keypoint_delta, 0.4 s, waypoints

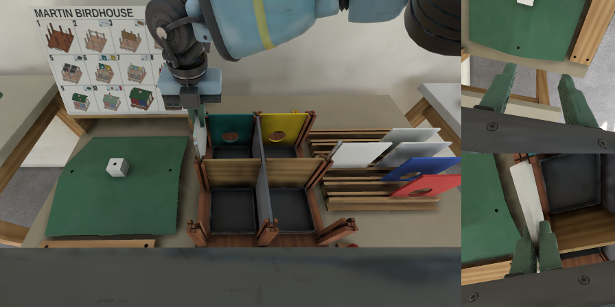R -74 329 317, 0 100 0, 100 0 1, 5. L -410 213 245, -1 100 -1, 2 -1 -100, 50. Base. Head 0 56. Camera 1316, 0 83 56, 100 0 0

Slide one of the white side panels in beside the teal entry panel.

R499568499505499501495499500 L500499500 B500500500
